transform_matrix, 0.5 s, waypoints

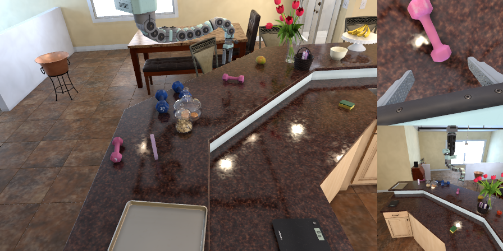R 364 590 169, 6 -16 -99, 30 -94 17, 110. Base. Camera 1828 -949 1008, -66 48 -58, 63 78 -6
matrix: 0.952 0.302 0.060 0.364 0.307 -0.938 -0.160 0.590 0.008 0.171 -0.985 0.169; gripper: 0.110
base: 0.000 0.000 0.000

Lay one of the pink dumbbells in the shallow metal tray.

matrix: 0.903 0.423 0.075 0.367 0.430 -0.890 -0.154 0.603 0.002 0.171 -0.985 0.157
